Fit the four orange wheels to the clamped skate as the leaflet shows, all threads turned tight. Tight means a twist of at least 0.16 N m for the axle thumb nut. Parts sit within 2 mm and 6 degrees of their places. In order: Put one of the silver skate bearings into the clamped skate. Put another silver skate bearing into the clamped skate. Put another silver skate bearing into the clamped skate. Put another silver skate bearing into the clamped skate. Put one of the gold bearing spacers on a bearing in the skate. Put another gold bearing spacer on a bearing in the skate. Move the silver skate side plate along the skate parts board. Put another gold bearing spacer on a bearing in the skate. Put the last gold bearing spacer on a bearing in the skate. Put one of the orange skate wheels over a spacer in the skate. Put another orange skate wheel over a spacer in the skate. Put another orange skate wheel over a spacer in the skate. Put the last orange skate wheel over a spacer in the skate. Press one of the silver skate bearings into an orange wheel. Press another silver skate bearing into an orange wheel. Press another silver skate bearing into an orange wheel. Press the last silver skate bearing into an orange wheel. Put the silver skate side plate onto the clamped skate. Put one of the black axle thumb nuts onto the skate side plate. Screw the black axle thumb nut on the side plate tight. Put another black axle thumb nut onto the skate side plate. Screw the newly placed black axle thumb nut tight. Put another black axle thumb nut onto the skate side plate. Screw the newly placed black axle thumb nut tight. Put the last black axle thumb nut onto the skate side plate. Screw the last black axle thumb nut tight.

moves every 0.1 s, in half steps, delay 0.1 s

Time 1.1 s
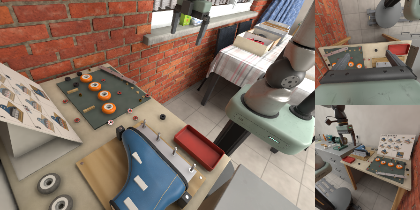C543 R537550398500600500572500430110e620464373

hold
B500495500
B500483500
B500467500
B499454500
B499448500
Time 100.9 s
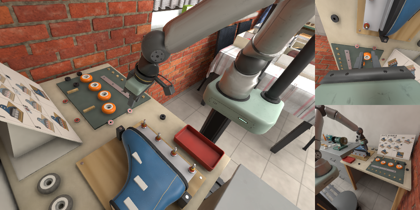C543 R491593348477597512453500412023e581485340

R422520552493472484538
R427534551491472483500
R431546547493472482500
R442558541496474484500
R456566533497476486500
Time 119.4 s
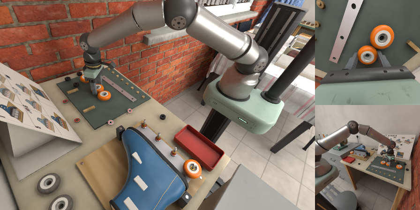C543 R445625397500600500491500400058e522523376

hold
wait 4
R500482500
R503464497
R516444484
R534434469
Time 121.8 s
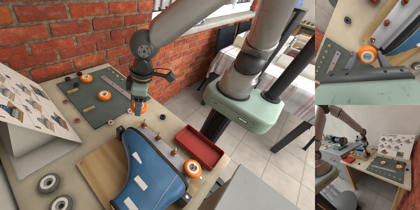C543 R501597343500600500497500400058e570482352

R572498428499498499500
R573500429
R573502429500498500500
R569506431
R565510435500498500500
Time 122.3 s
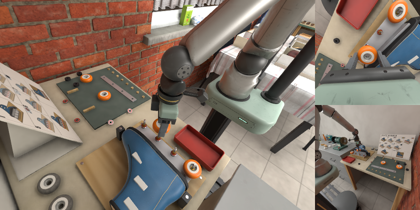C543 R521597323500600500499500400058e583478349

R555514445
R544520459499498499500
R524522476
R508520492
R501512499500500500500
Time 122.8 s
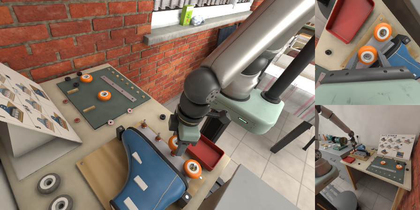C543 R532602312500600500500500400058e589479344

R500504500
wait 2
R500502500
R500506500
R500510500
R500512500
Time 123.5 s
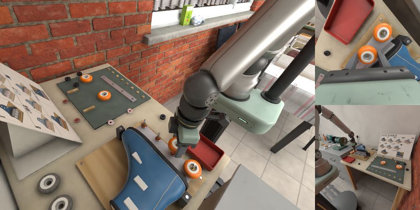C543 R533604312500600500500500400058e588480343

R499512501
R500510500
R500510500
R500510500
R500512500
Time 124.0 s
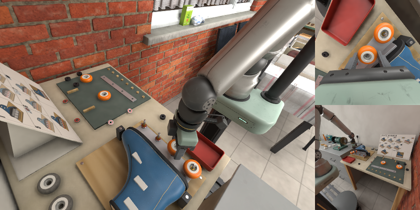C543 R533607312500600500500500400058e587482341

R500512500
R500510500
R500510500
R500510500
R500510500
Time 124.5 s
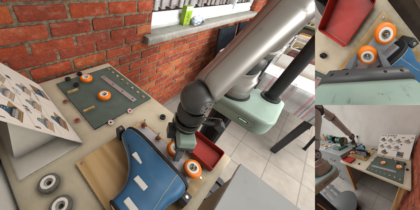C543 R533610312500600500500500400058e585483340

R500510500
R499506499500498500500
R499504499500494500500e503506492
R501502499500494500500e504504493
R501504499500496500500e500502497
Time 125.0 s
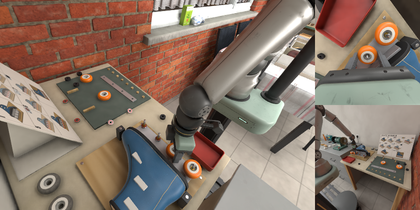C543 R532612312500600500502500400058e585485338

R500504500500494500500e496502499
R499508501e494502500
R499508501
R500508500
hold
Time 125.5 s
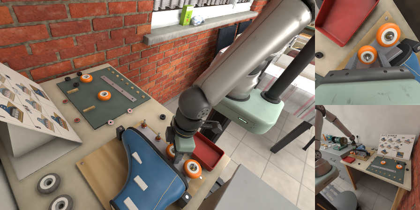C543 R532614312500600500506500400058e584485338

hold
R500502500500500500512
hold
hold
hold
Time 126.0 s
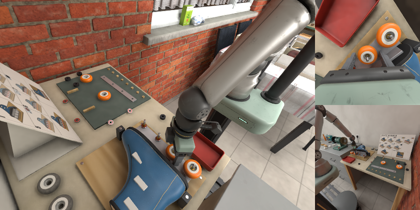C543 R532615312500600500506500400070e583486337

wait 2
R500482500
R500464500
R499448501
R492440508
R470450530
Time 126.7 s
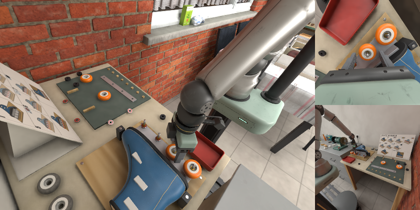C543 R532608312500600500506500400070e586482341

R448468552
R431482567
R427490571500498500505
R425496572
R424500574
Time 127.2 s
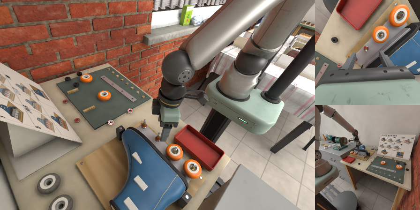C543 R518599326500600499506499400075e581479349

R425502575
R425504572
R425506572
R424506574e446524511
R424508574
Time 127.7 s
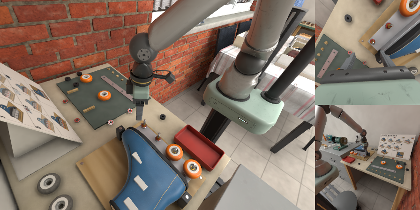C543 R497600346500600500507499400075e567483354

R425512572501498501500
R427514574
R425516572
R427520571
R427524571
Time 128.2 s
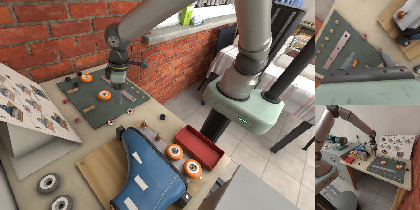C543 R477603366500600500508500400075e550492359

R432528568
R435534562500498500500
R448538550
R465540535
R482534518
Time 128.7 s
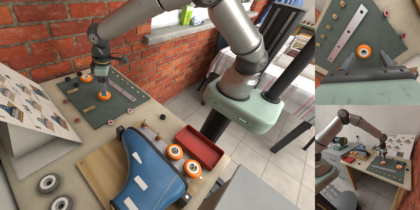C543 R459612384501600500508500400075e534505368

R493526507
R499514501
R500504500
hold
hold
R500510500
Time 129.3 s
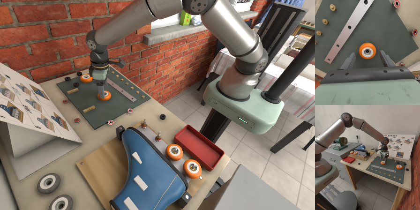C543 R456617386500600500508500400075e531510370

R500522500
R500528500
R500528500e493518493
R500524500
R499516499
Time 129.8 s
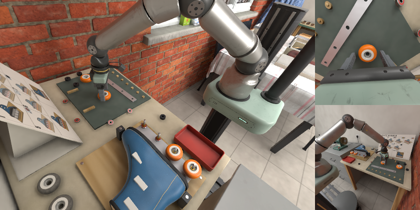C543 R456623386500600500508500400075e529513369

hold
hold
R500500500500500500460
R500500500500500500460
R500500500500500500460
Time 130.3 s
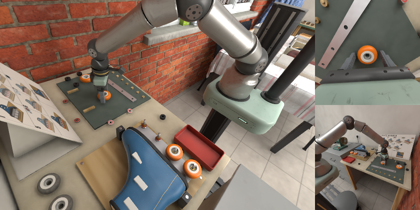C543 R456625386500600500508500400070e528514369

R500500500500500500490
R500500500500500500490
R500500500500500500490
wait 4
R500484500
R503464497
R516442487
R527428473
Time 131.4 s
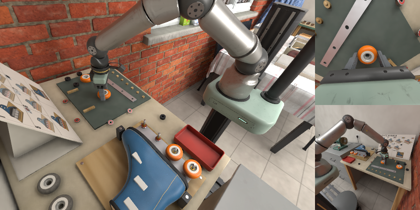C543 R457621386500600500508500400059e530512369

R545430455
R559442443
R566454436
R569464433
R571472432
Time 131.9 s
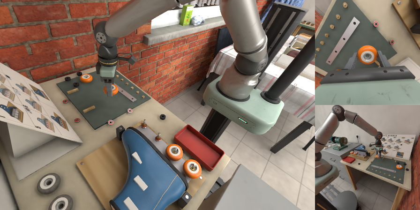C543 R469605373500600500508500400059e544496363

R572476431
R572480428e562466472
R572484428e561470473
R573488429e558472479
R573490429
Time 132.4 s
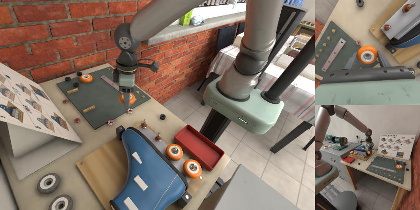C543 R489598354500600500508500400059e562485356

R573494429
R573498429
R572504431
R568508435
R555514445
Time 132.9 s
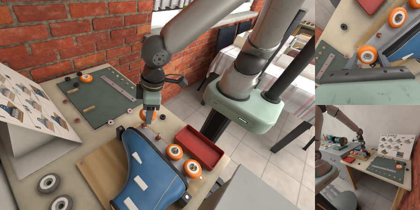C543 R509597335500600500508500400059e576480351

R541520459
R524524476
R510522490
R501514499
hold
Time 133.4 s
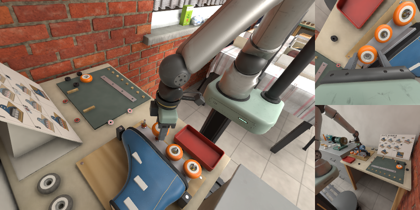C543 R519603325500600500508500400059e580480347

hold
hold
R500502500
R500506500
R499510501
R500512500
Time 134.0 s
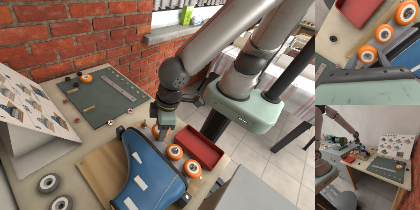C543 R519604325500600500508500400059e579481347

R500512500
R500510500
R500510500
R500510500
R499512501
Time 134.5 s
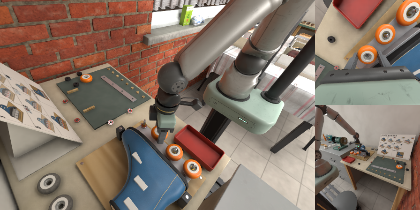C543 R519607325500600500508500400059e578482345

R499512501
R500510500
R501510499
R501510499
R501510501
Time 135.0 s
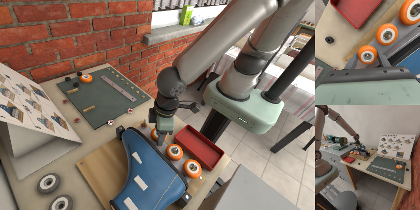C543 R519610325500600500508500400059e576484344

R500510503500498500500
R499506499500496500500
R499504499500494500500
R501502499500494500500
R501502501500496500500
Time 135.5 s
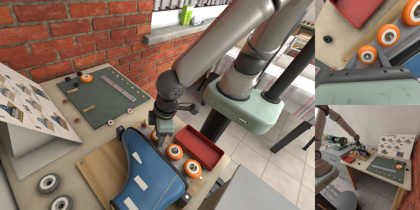C543 R519612325500600500512500401059e575485344

R501504501500496500500
R500508500500496500500
R500510500
R500508500
hold
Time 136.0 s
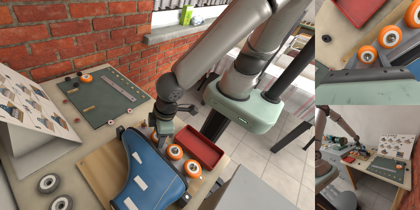C543 R519614325500600500515500401059e574485343

hold
R500502500500500500510
hold
hold
hold
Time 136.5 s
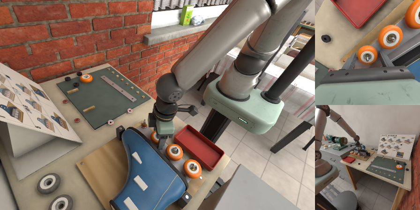C543 R519615325500600500515500401069e573486343

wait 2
R500482500
R500464500
R499448501e527478516
R492442508e525478520
R469452528
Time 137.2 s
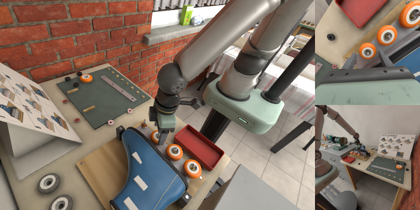C543 R519606325500600500515500401069e577482346

R446468551500500503500
R431482567
R428490572500502503505
R424496574
R424498574500502503500
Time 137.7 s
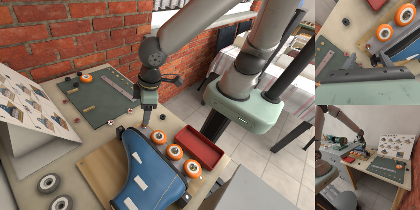C543 R503599341498600500514500401074e572481352

R424498574499502504500
R427500574499502504500
R425502572500502506500
R425504572
R425504572500502503500e448530521
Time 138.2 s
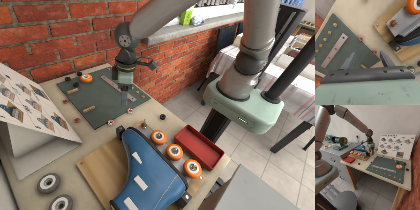C543 R482599361495600499512500401074e559485359

R425506575500502503500e448534521
R425508572500502506500
R424508574
R425510572499502504500
R425512572
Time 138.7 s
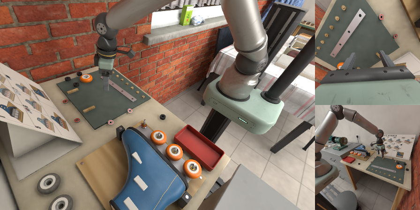C543 R461601382492600499511500401074e544495366

R427514574501500504500
R427516574500502506500
R427518571
R427520571499502504500
R429526568
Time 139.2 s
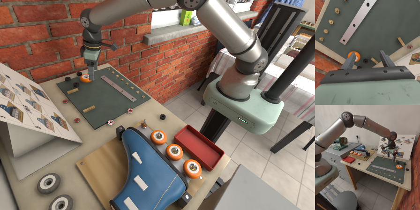C543 R441605402489599499509500400074e529510379

R435530565501502504500
R446536551
R462536535500500503500
R479532518
R492526508500500503500
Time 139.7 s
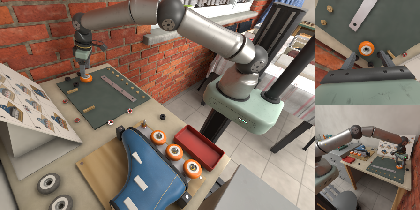C543 R427614416487599499508500400074e518530392

R497514500
R500504500
hold
hold
R501510499
R501522499
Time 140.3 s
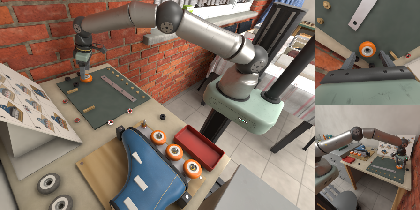C543 R426617416486599499508500400074e518533393

R500528500
R500528500
R500522500
R500516500
hold
